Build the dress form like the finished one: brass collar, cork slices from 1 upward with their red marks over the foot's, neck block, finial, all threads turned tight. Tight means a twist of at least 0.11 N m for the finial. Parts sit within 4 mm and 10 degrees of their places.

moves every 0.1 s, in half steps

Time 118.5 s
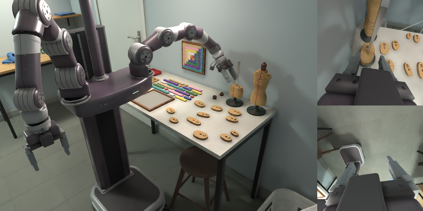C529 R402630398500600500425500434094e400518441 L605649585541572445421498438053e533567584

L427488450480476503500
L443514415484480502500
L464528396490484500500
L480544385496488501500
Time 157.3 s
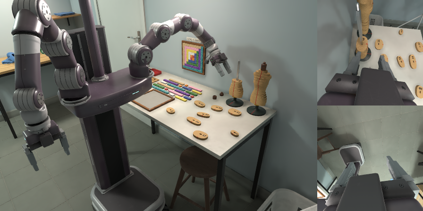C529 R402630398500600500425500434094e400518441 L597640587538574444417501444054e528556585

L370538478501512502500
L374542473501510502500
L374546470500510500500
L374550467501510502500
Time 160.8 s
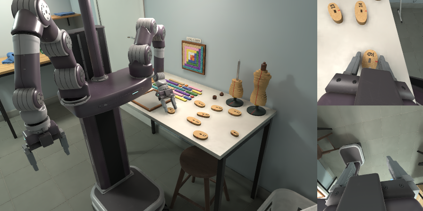C529 R402630398500600500425500434094e400518441 L508685562529574439410500457054e493573603

hold
hold
L500500500500500500481
hold
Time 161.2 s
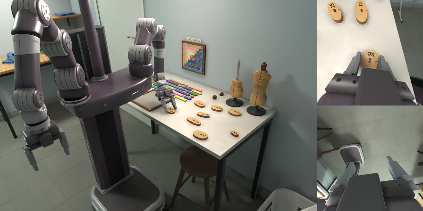C529 R402630398500600500425500434094e400518441 L508685562529574439410500457053e493573603

hold
hold
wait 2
L499478498
L502450499
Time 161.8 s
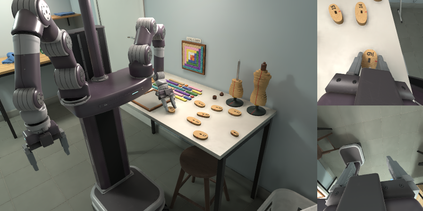C529 R402630398500600500425500434094e400518441 L508682562529574440410500457045e493571602

L514420502
L531400504502500499500
L558396505500500497500
L582402507499500496500
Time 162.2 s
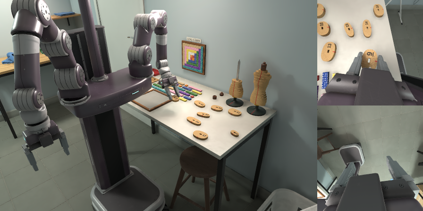C529 R402630398500600500425500434094e400518441 L517662563529575441410502457045e496552595

L596410508499498496500
L601412512499496496500
L604416512498496494500
L604420512496496495500
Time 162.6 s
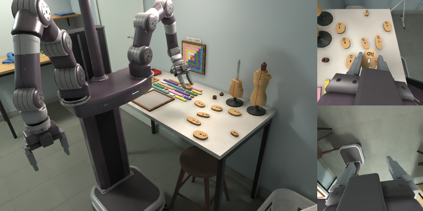C529 R402630398500600500425500434094e400518441 L538645566532575442411504455045e504537583

L607420512496494495500
L608422511495494494500
L608422511493496495500
L610422513495496497500
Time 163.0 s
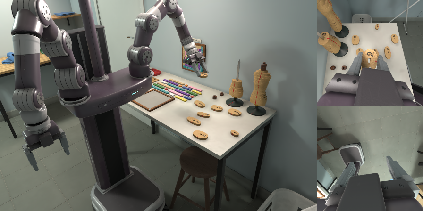C529 R402630398500600500425500434094e400518441 L557631569535573442412504453045e508531577

L610424513496494498500
L610428513496494498500
L610430513494492499500
L611434514496492501500
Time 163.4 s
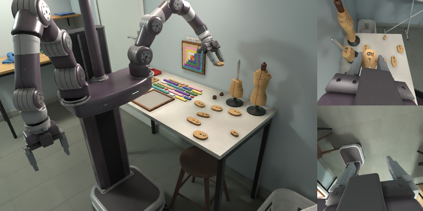C529 R402630398500600500425500434094e400518441 L581616573537572441414503449045e515531574

L608442514498492501500
L605452514500492500500
L598460514501492502500
L585470514501492502500
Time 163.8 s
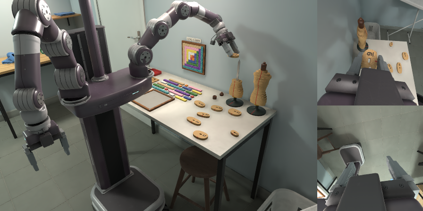C529 R402630398500600500425500434094e400518441 L603606576538573443417500445045e525540575

L561482513501494502500
L536490507501496502500
L518492504500496500500
L508496501
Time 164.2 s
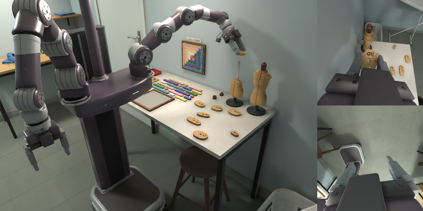C529 R402630398500600500425500434094e400518441 L612604579539574445419500442045e531547576

L503496500
L503498500
L500498500
hold
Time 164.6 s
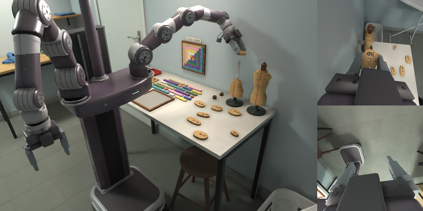C529 R402630398500600500425500434094e400518441 L613604579539574445419500442045e532549577

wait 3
L497496500
L494496499
hold
hold
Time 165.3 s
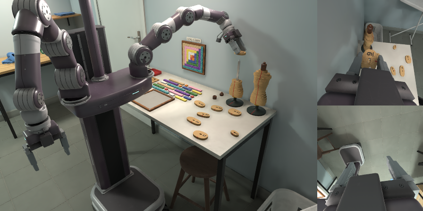C529 R402630398500600500425500434094e400518441 L613604579539574445419500442045e531548576

hold
L498502501
L498510501
L498514501
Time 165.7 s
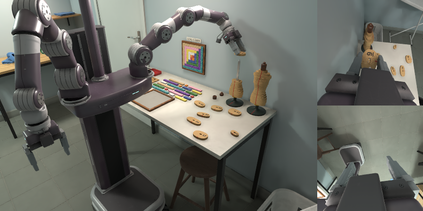C529 R402630398500600500425500434094e400518441 L613605579539574445419500442045e531548577

L497512500
L497512500
L497512500
L497512500
